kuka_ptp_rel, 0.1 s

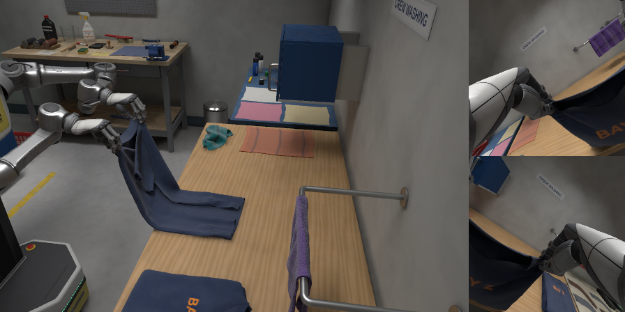R joints 64 47 -64 122 6 -88 84, 699 -108 1135, 57 -2 -82, 82 -2 57, 0, tips 16 38 135, 25 52 135, 9 56 137, -11 52 132. L joints 69 52 -70 122 9 -81 89, 705 108 1137, 57 -1 -82, -82 2 -57, 0, tips 16 -39 135, 25 -52 135, 9 -54 136, -11 -51 131. Torso joints 744. Base. Camera 1242 -1137 1749, -11 85 -51, 99 13 1

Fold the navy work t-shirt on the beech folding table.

R: PTP_REL {A1 1.17, A2 -0.71, A3 -0.02, A4 -2.78, A5 2.56, A6 1.02, A7 -0.59}
R: GRIP(0.3)
L: PTP_REL {A1 0.66, A2 -0.35, A3 -0.03, A4 -2.60, A5 2.20, A6 2.13, A7 -0.97}
SET_torso({t1 3.8})
